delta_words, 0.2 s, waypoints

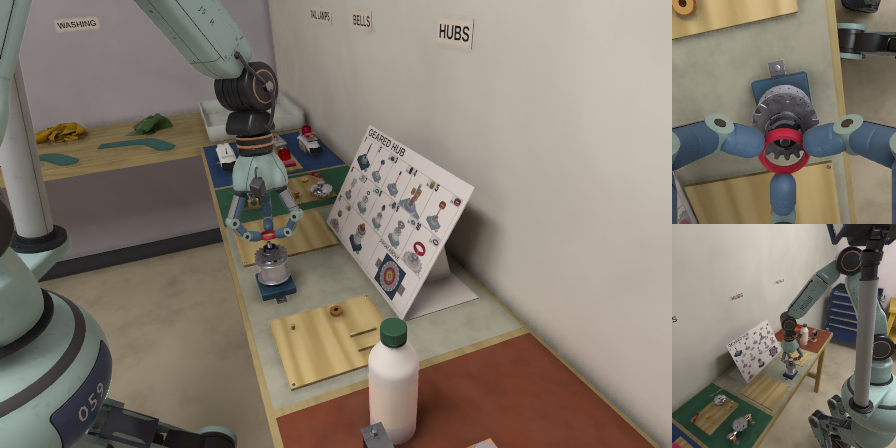R -141 381 655, 2 99 -14, -93 7 36, 30, tips 0 -23 132, 20 11 132, -20 11 132. Base. Camera 490, -3 48 87, 100 6 0

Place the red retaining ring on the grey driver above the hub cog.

R left 1 down 8 tipaway 1 close 15t500502499i497498499m503498498 B500500500
